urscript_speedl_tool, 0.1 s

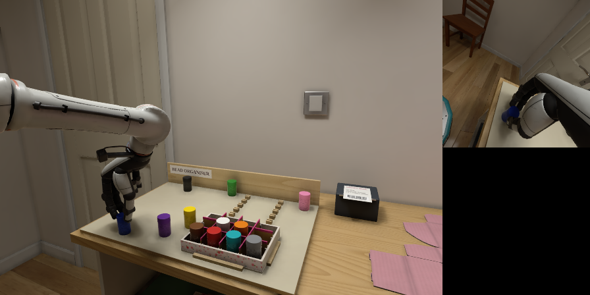R -284 337 690, 0 100 0, -76 0 65, 25, tips 21 42 176, 34 87 178, 8 88 178, -14 57 88, -30 57 79. Base. Camera 410, -1 22 98, 100 2 0

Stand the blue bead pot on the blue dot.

speedl(in_tool([0.001, -0.001, -0.011, 0.00, 0.00, 0.00]), a=5)
rq_move(236)
set_thumb([0.000, 0.000, 0.000])
set_index([0.000, 0.000, 0.000])
set_middle([0.000, 0.000, 0.000])
set_ring([0.000, 0.006, -0.013])
set_little([-0.001, 0.008, -0.019])
set_base([0.000, 0.000, 0.00])
